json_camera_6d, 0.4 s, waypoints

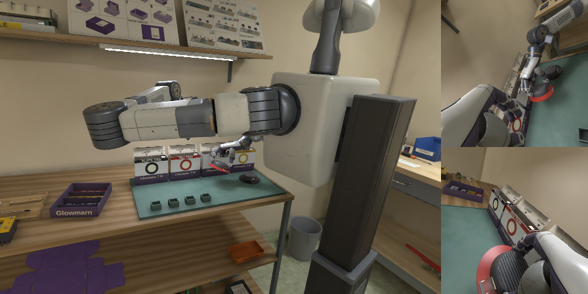R 1 83 1221, -36 93 7, -91 -37 20, 64, tips 15 6 125, 24 85 125, 6 85 125, -10 41 57, -21 41 53. L -121 -48 1026, -1 91 41, -47 36 -81, 20, tips 15 -30 125, 23 -64 126, 7 -64 125, -10 -40 66, -22 -39 60. Camera 564, 7 -95 -31
{"right": {"position": [0.001, 0.083, 1.221], "rotation": [-0.216, -0.008, -0.976, -0.906, -0.371, 0.204], "gripper": 0.064, "thumb": [0.015, 0.006, 0.125], "index": [0.024, 0.085, 0.125], "middle": [0.006, 0.085, 0.125], "ring": [-0.010, 0.041, 0.057], "little": [-0.021, 0.041, 0.053]}, "left": {"position": [-0.121, -0.048, 1.026], "rotation": [0.883, 0.204, -0.423, -0.469, 0.358, -0.807], "gripper": 0.020, "thumb": [0.015, -0.030, 0.125], "index": [0.023, -0.064, 0.126], "middle": [0.007, -0.064, 0.125], "ring": [-0.010, -0.040, 0.066], "little": [-0.022, -0.039, 0.060]}}

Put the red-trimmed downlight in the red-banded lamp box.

{"right": {"position": [-0.020, 0.056, 1.181], "rotation": [0.124, -0.326, -0.937, -0.807, -0.583, 0.096], "gripper": 0.050, "thumb": [0.018, 0.050, 0.115], "index": [0.022, 0.062, 0.122], "middle": [0.006, 0.063, 0.120], "ring": [-0.011, 0.042, 0.057], "little": [-0.021, 0.042, 0.051]}, "left": {"position": [-0.073, -0.064, 1.051], "rotation": [0.864, 0.212, -0.457, -0.501, 0.449, -0.739], "gripper": 0.020, "thumb": [0.015, -0.030, 0.125], "index": [0.023, -0.064, 0.126], "middle": [0.006, -0.064, 0.126], "ring": [-0.010, -0.040, 0.067], "little": [-0.021, -0.039, 0.060]}}
